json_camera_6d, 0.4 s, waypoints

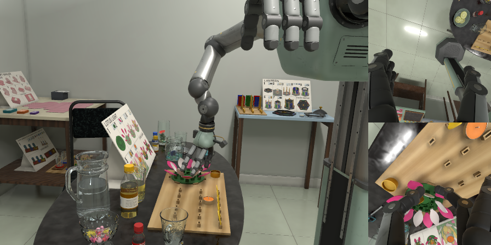R 76 167 1228, -5 95 30, -64 20 -74, 17, tips 0 -18 145, 23 99 132, 0 16 147, -23 102 129. L 106 -110 413, -3 97 22, -13 -22 97, 126, tips 0 76 145, 23 -74 147, 0 -74 147, -23 -74 147. Base. Camera 530, 3 -97 -22
{"right": {"position": [0.076, 0.167, 1.228], "rotation": [0.765, 0.231, -0.602, -0.642, 0.196, -0.741], "gripper": 0.017, "thumb": [0.000, -0.018, 0.145], "index": [0.023, 0.099, 0.132], "middle": [0.000, 0.016, 0.147], "ring": [-0.023, 0.102, 0.129]}, "left": {"position": [0.106, -0.110, 0.413], "rotation": [-0.991, -0.001, -0.135, -0.131, -0.224, 0.966], "gripper": 0.126, "thumb": [0.000, 0.076, 0.145], "index": [0.023, -0.074, 0.147], "middle": [0.000, -0.074, 0.147], "ring": [-0.023, -0.074, 0.147]}, "base": [0.000, 0.000, 0.000]}

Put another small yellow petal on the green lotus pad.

{"right": {"position": [0.086, 0.174, 1.198], "rotation": [0.999, -0.022, -0.039, -0.031, 0.270, -0.962], "gripper": 0.017, "thumb": [0.000, -0.018, 0.145], "index": [0.023, 0.104, 0.127], "middle": [0.000, 0.017, 0.147], "ring": [-0.023, 0.103, 0.129]}, "left": {"position": [0.106, -0.110, 0.413], "rotation": [-0.991, -0.002, -0.135, -0.131, -0.224, 0.966], "gripper": 0.126, "thumb": [0.000, 0.076, 0.145], "index": [0.023, -0.074, 0.147], "middle": [0.000, -0.074, 0.147], "ring": [-0.023, -0.074, 0.147]}, "base": [0.000, 0.000, 0.000]}
